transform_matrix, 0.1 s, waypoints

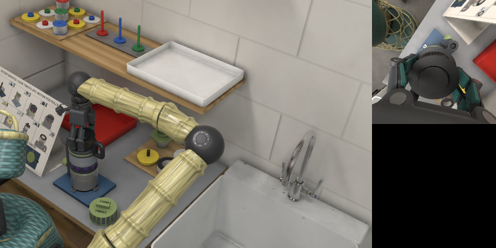R 538 41 226, 0 -1 -100, 99 15 0, 84. Base. Camera -576 -673 1261, 78 23 -58, 35 -93 10
matrix: -0.146 0.989 0.000 0.538 0.989 0.146 -0.008 0.041 -0.008 -0.001 -1.000 0.226; gripper: 0.084
base: 0.000 0.000 0.000

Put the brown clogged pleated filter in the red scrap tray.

matrix: -0.147 0.989 0.002 0.538 0.989 0.147 -0.009 0.041 -0.009 0.001 -1.000 0.235; gripper: 0.081
